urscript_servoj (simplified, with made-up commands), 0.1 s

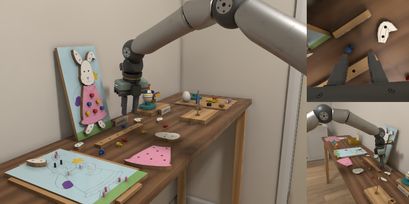R joints 16 53 7 61 -11 54 21, 737 -165 865, 19 -10 -98, -46 -89 0, 32. Torso joints 450. Camera 160 632 1129, 50 -84 -23, -86 -51 -1
servoj([0.2786, 0.9325, 0.1275, 1.0647, -0.1925, 0.9512, 0.3610])
rq_move(181)
set_torso([0.450])

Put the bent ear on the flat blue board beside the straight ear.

servoj([0.3146, 0.9750, 0.0961, 0.9940, -0.1727, 0.9800, 0.3999])
